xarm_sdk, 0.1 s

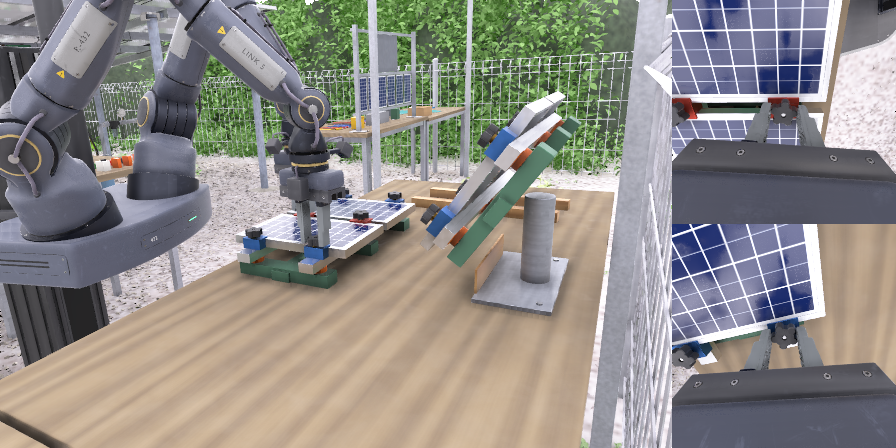R 491 -58 89, 0 0 -100, 91 -40 0, 31. L 402 149 90, 1 0 -100, -94 35 -1, 32. Base. Camera 753 -857 362, -26 92 -29, 97 25 -5
right.set_servo_cartesian([491.2, -57.9, 89.1, -179.9, 0.1, 66.2])
right.set_gripper_position(241)
left.set_servo_cartesian([402.1, 149.2, 90.3, -179.5, 0.1, -110.7])
left.set_gripper_position(246)
base.move(0.0, 0.0, 0.0)

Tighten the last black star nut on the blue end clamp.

right.set_servo_cartesian([492.9, -58.1, 89.4, -180.2, 0.0, 65.7])
right.set_gripper_position(0)
left.set_servo_cartesian([403.1, 149.5, 90.6, -179.5, 0.1, -127.7])
left.set_gripper_position(0)
base.move(0.1, 0.0, 0.0)
